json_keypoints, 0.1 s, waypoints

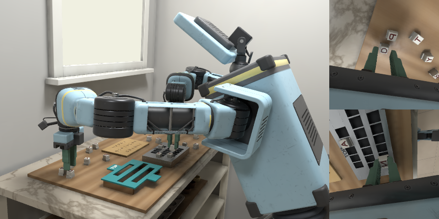R 338 63 83, -1 -1 -100, -100 -7 1, 17. L 550 396 59, 0 -1 -100, 28 -96 1, 27. Base. Camera -176 1075 471, 47 -85 -21, -87 -49 5
{"right": {"points": [338.5, 63.6, 203.1, 356.1, 63.9, 82.9, 319.3, 61.3, 83.2]}, "left": {"points": [549.8, 396.5, 178.9, 556.5, 373.1, 59.0, 543.3, 418.2, 58.7]}, "base": [0.0, 0.0, 0.000]}

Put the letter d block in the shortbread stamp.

{"right": {"points": [338.9, 62.9, 202.6, 354.6, 63.3, 82.5, 321.7, 60.9, 82.7]}, "left": {"points": [550.3, 396.4, 179.6, 557.4, 373.3, 59.7, 544.4, 418.5, 59.5]}, "base": [-0.3, -0.3, 0.000]}
